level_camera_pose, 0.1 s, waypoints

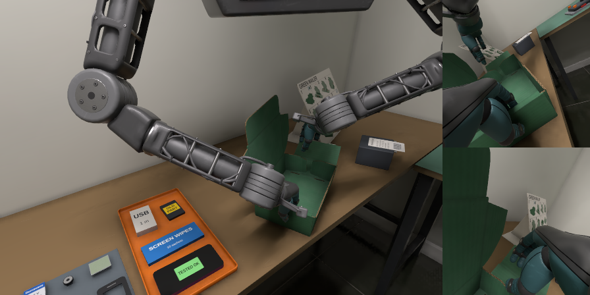R 253 366 711, -14 94 30, 31 -24 92, 27, tips 14 25 124, 24 68 125, 6 68 125, -10 40 66. L 155 467 499, 9 98 14, -54 17 -82, 4, tips 16 -37 123, 23 -55 123, 5 -56 122, -10 -45 57. Base. Camera 513, -2 46 89, 100 4 0
R563591428486594530531476592027t500500500i500500500m500500500r500500500 L539617375509598514446517418004t500500500i500500500m500500500r500500500 B500500500

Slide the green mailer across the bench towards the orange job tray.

R563592427486594530531475592027t500499500i499501500m499500500r500500499 L539617375511598514446518418001t504472486i498511495m501510494r500500501 B495513589
